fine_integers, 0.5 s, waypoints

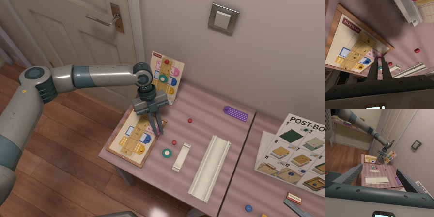R 459 -292 1117, 25 89 -38, 95 -16 26, 128. L 593 133 809, -26 -45 -85, 85 -52 1, 13. Base. Camera 309 -94 1735, 36 26 -89, 59 -81 0
45949,-29222,111675,-15793,-15948,-13140,12800,59290,13294,80934,24331,13605,-6722,1283,0,0,0

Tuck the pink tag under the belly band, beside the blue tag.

45949,-29214,111670,-15796,-15961,-13144,12800,58987,15293,80883,24437,13705,-6671,896,-14,-21,-1
